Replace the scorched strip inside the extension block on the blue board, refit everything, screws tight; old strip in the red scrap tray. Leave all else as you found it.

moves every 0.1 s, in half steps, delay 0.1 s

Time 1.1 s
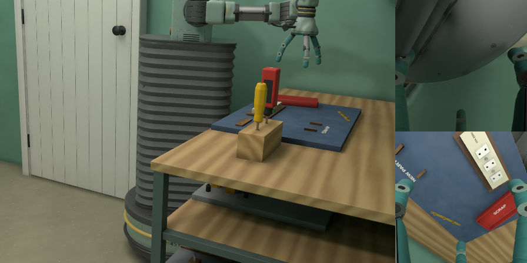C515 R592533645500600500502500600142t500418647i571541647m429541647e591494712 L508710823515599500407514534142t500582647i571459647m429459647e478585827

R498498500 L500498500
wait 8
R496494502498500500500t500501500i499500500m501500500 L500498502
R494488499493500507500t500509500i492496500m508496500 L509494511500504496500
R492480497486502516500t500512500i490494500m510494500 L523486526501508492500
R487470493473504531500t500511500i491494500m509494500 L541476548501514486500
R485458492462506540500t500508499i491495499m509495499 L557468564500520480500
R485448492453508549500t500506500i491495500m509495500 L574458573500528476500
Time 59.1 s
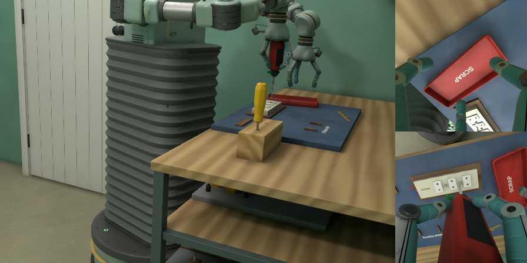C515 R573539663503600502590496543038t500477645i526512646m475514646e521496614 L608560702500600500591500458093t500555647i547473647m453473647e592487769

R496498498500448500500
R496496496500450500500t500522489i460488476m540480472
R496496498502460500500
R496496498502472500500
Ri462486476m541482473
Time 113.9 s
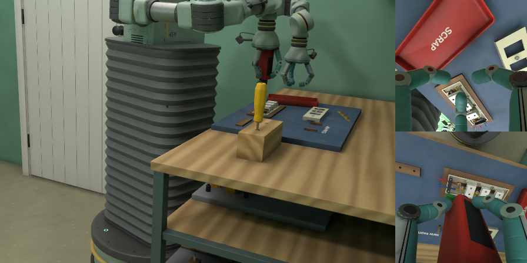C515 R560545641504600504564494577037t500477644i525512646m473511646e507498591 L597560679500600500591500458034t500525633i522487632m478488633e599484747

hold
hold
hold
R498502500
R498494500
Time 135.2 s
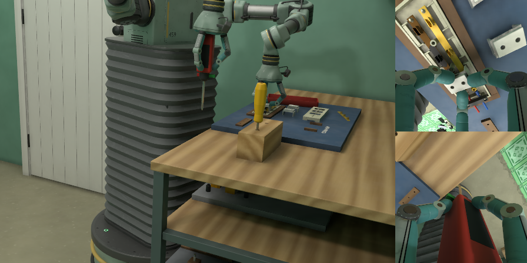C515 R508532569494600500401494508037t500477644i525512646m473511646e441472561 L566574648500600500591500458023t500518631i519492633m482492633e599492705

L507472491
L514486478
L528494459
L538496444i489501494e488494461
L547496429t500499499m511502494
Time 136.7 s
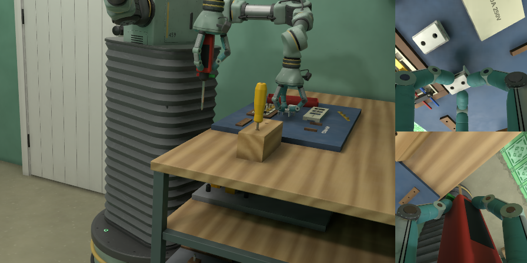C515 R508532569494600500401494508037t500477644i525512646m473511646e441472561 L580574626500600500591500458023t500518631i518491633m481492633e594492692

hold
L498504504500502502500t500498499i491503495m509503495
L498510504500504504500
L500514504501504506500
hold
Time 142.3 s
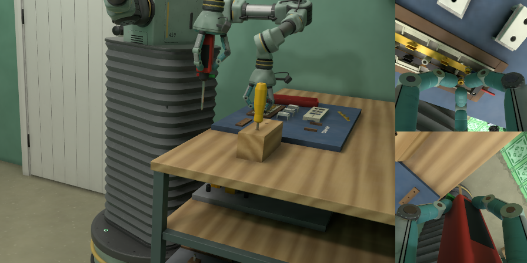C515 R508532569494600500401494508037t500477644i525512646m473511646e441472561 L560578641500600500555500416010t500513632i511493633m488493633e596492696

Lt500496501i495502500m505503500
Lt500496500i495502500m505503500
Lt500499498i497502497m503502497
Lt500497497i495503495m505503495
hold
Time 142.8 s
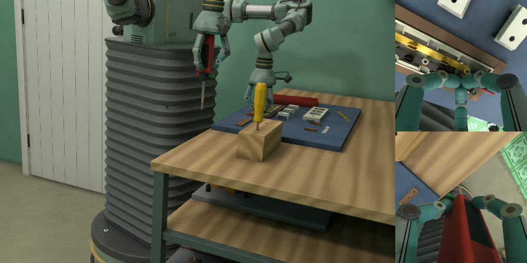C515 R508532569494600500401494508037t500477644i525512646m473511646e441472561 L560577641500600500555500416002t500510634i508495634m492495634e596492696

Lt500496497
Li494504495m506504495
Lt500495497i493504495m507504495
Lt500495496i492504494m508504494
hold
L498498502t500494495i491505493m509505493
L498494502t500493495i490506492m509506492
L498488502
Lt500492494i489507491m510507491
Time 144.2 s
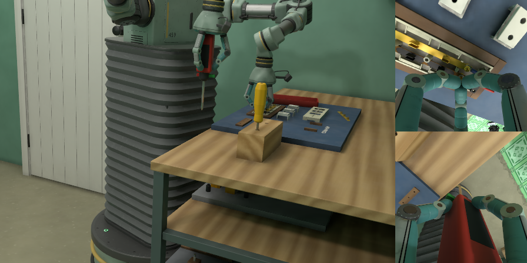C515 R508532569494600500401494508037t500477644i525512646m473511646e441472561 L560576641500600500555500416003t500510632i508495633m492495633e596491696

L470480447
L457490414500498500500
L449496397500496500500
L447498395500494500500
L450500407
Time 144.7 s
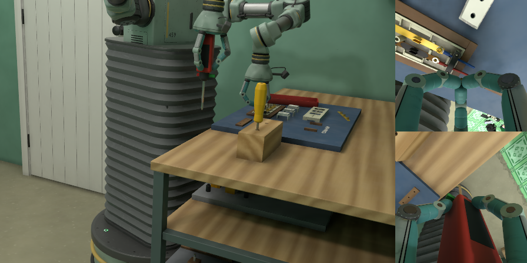C515 R508532569494600500401494508037t500477644i525512646m473511646e441472561 L554572627500600500556500417003t500510633i508495633m492495633e590490683

L465508435
L480516464
L495514488
L498508500
Ri464483477m538481475
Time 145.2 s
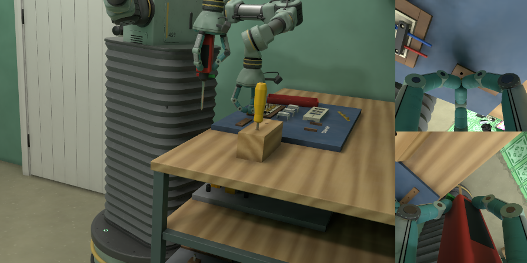C515 R508532569494600500401494508037t500477644i525512646m473511646e442472561 L546575613500600501557501418003t500510633i508495633m492495633e581493670

hold
hold
L500502504500498500500
L500508504
L500512504
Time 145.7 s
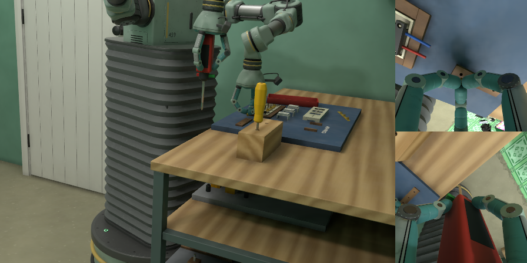C515 R508532569494600500401494508037t500477644i524512646m473511646e441472561 L546576613500600500558500418003t500510633i508495633m492495633e581494670

L500510504500498500500
L500508504
L498506502
L498502502
hold
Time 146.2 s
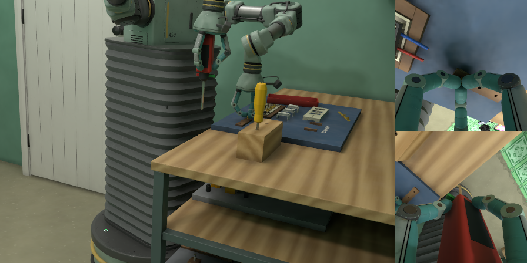C515 R508532569494600500401494508037t500477644i524512646m473511646e441472561 L546578613500600501558500419003t500510633i508495633m492495633e581496670

Li490508491
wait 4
L500498504
hold
hold
L500500504
L500504504498500500500t500494496i492506494m507506494
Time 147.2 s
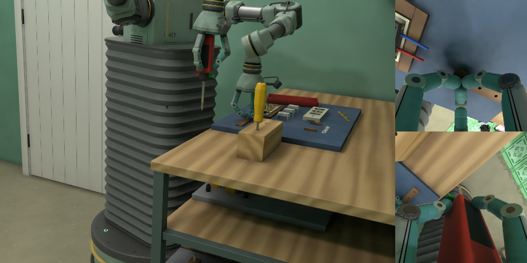C515 R508532569494600500401494508037t500477644i524512646m473511646e442472561 L546578613500600501558500419003t500510633i508495633m492495633e581496670

Lt500498499i497502498m503502498
Lt500501500i501500500m499500500
Lt500502500i502499500m498499500
Lt500504500i503498500m497498500
Lt500504500i505497500m495497500
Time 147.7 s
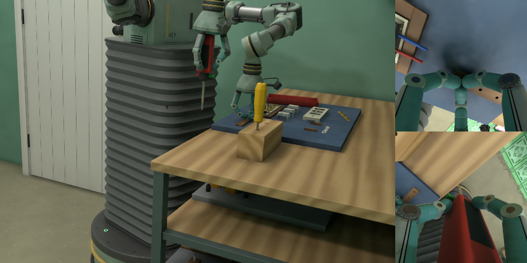C515 R508532569494600500401494508037t500477644i524512646m473511646e442472561 L547579613500600500558500419003t500510633i508496633m492495633e581496670

hold
hold
L498498504
hold
hold
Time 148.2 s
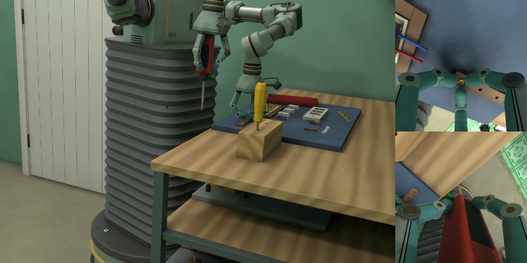C515 R508532569494600500401494508037t500477644i524512646m473511646e442472561 L547579613500600500558500419014t500515633i513493633m487492633e581496670

hold
L500482502
L500468502
L500458502
L501462506t500499500i499500500m501501500
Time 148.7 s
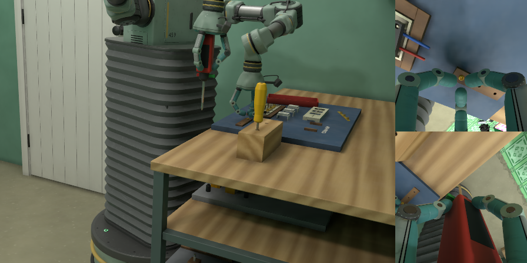C515 R508532569494600500401494508037t500477644i524512646m473511646e442472561 L547576613500600500558500419014t500515633i513492633m487492633e582495670

L506472519500496500500i499501500
L514486537500490500500
L529494563500480500500
L539498584500472500500
L549498603500466500500e553494589
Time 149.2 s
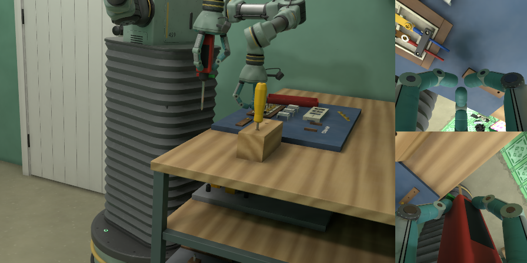C515 R508532569494600500401494508037t500477644i524512646m473511646e442472561 L549572618500600500563500422012t500514633i512493633m488493633e585491675

L552498613500464500500
L552496617500462500500
L552496617502462500500
L550496611502466500500
L544498598502470500500
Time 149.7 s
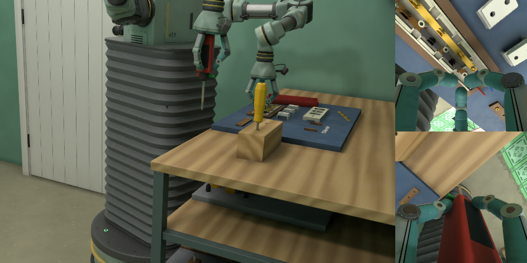C515 R508532569494600500401494508037t500477644i524512646m473511646e441472561 L562572646500600500584500446012t500514633i512493633m488493633e597490699

L532498575500476500500
L521498552500482500500
L511498529
hold
hold
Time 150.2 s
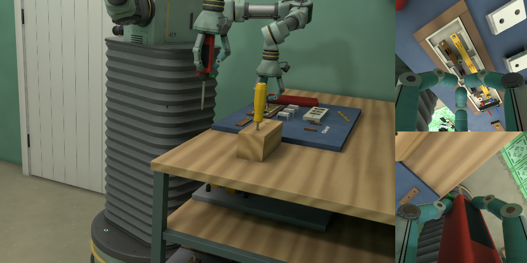C515 R508531569494600500401494508037t500477644i524512646m473511646e441472561 L568572659500600499591500459012t500514633i512493633m488493633e601491717

hold
Ri465482477m539482475
hold
L498504502
L500512500
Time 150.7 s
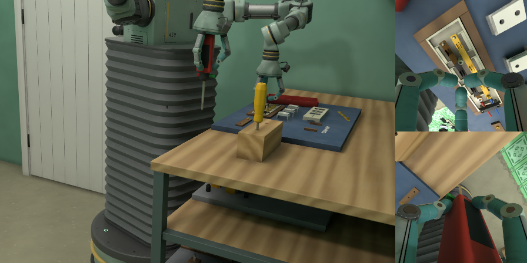C515 R508532569494600500401494508037t500477644i525512646m473511646e441472561 L568572659500600500591500459012t500514633i512493633m488493633e601491717

L500516500
L498516500
L498518502
L498520502
hold
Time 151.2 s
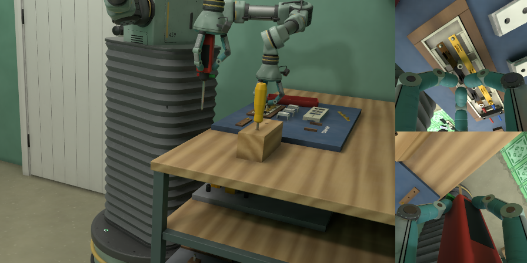C515 R508532569494600500401494508037t500477644i525512646m473511646e441472561 L568576659500600500591500459012t500514633i512493633m488493633e601493717

hold
hold
Lt500496500i496502500m504502500
Li495502500
Lt500496500i495502500m505503500
Lt500496500i495503500m505503500
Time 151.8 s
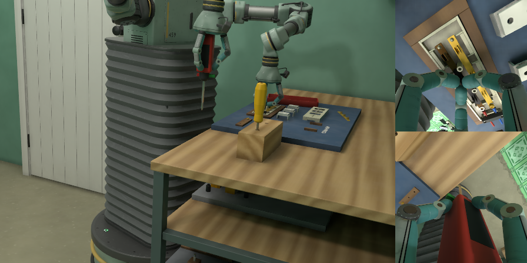C515 R508532569494600500401494508037t500477644i525512646m473511646e441472561 L568577659500600500591500459005t500510632i509495633m491495633e601495716

Lt500496500i499500499m500500499
Lt500498498i496503496m504502496
Lt500495495i492505492m508505492
Lt500494494i490507491m511506491
Lt500495496i492505494m509505494
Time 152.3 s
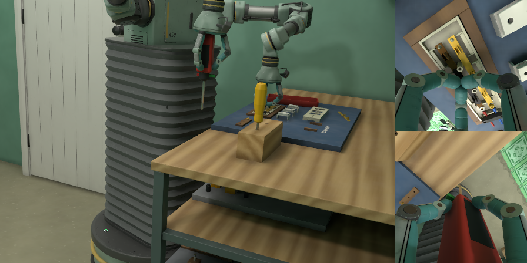C515 R508532569494600500401494508037t500477644i525512646m473511646e441472561 L568577659500600500591500459003t500509633i508495633m491495633e601495716

L498498502
hold
hold
hold
L498494502504500498500i491505493
L498490500508500495500t500494495m509505493
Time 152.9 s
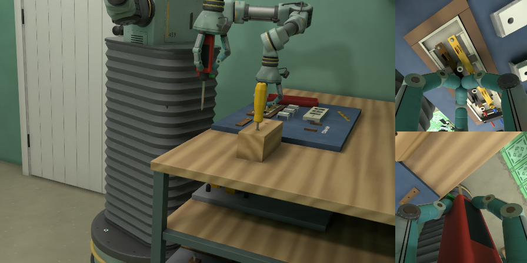C515 R508532569494600500401494508037t500477644i525512646m473511646e441472561 L568577659500600500591500459003t500509633i508495633m491495633e601495716

L498488500510500495500m510505493
L500490502510500495500i490505493
L503492510i490506492
L504494520504498498500t500493495m510505492
L507496527502496500500
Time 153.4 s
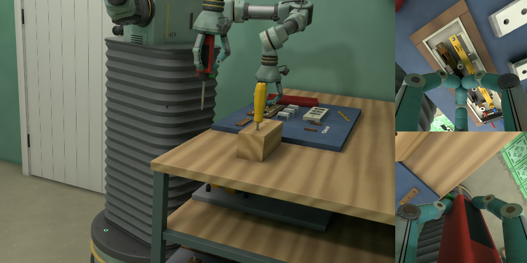C515 R508532569494600500401494508037t500477644i525512646m473511646e441472561 L568576659503600506591500459003t500509633i508495633m491495633e601492712

L507494529m511505492e502490520
L508484523500500500500
L506474517500504500500
L501468510498504500500
L501470508496504502500
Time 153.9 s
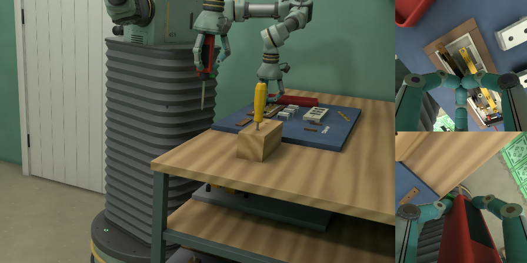C515 R508532569494600500401494508037t500477644i525512646m473511646e441472561 L570574664503600507591500459003t500509633i508495633m491495633e601489717

L509480511496510502500
L518490522496522502500i489506491
L534496539498540502500t500492494
L546496552498556502500m512506491
L557496560498568502500
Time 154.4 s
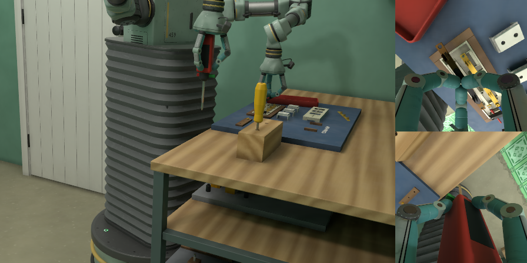C515 R508532569494600500401494508037t500477644i525512646m473511646e441472561 L573570668502600504585500447003t500509633i508495633m491495633e601487725

L561494566498574502500
L565496568498578502500
L566496570498580502500e485502590
L566496570500580502500e483510588
L564496570500580502500e481520584
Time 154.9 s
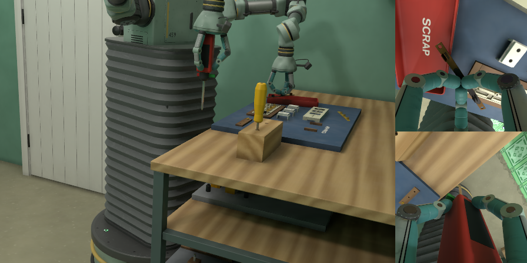C515 R508531569494600500401494508037t500477644i525512646m473511646e441472561 L587570682502600501543500410003t500509632i508495633m491495633e600484746

L559496564500574502500e480516575
L554494555498566502500e482518558
L541496542500552500500e486518542
L527496529500536500500
L512498517500520500500
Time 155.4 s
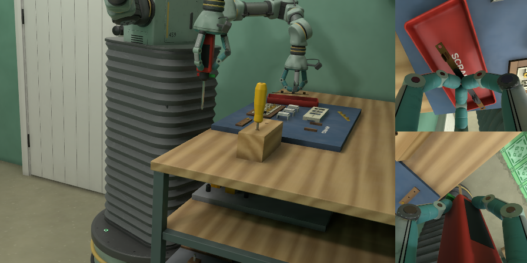C515 R508531569494600500401494508037t500477644i525512646m473511646e442472561 L601569696500600500490500401003t500509632i508495633m491495633e595489763

hold
hold
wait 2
Ri464483477m538481475
hold
L498498498
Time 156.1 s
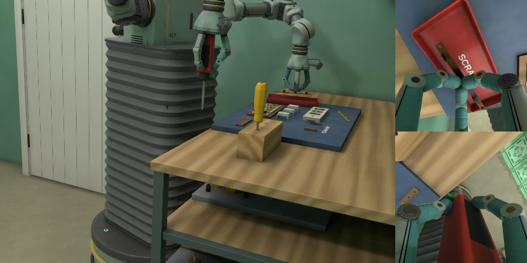C515 R508531569494600500401494508037t500477644i525512646m473511646e442472561 L603569698500600500481500402003t500509632i508495633m491495633e594489765

hold
hold
hold
L498510500500502500500
L500526500
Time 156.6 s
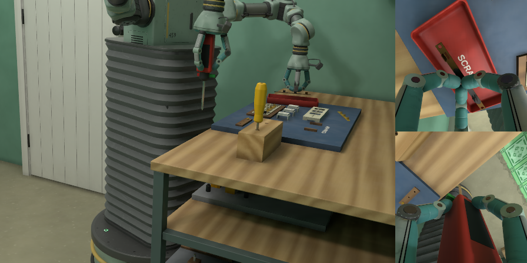C515 R508532569494600500401494508037t500477644i524512646m473511646e442472561 L603569697500600500481500402003t500509632i508495633m491495633e594489765

L500538500500502500500
L502538498500502500500
L500530500
L498520500
L498510500
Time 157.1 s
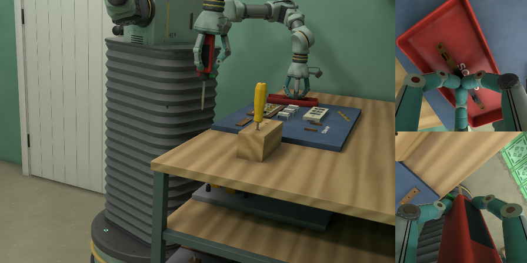C515 R508532569494600500401494508037t500477644i524512646m473511646e442472561 L603577697500600500479500402003t500509632i508495633m491495633e595492762

L498502500t500494496i491505494m509504494
Lt500498499i497502498m503501498
Lt500501500i501500500m499500500
Lt500502500i502499500m498499500
Lt500504500i503498500m497498500
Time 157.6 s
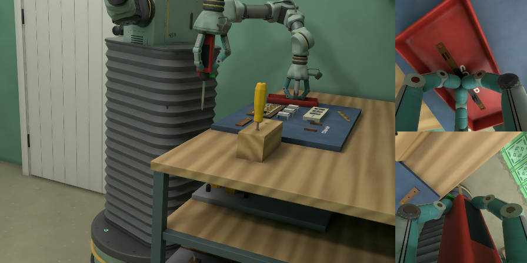C515 R508531569494600500401494508037t500477644i524512646m473511646e442472561 L603578697500600500479500402004t500510633i509495633m491495633e595493762

Lt500504500i504497500m496498500
Lt500503500i503498500
Lm499499500
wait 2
L498484502
L498470502
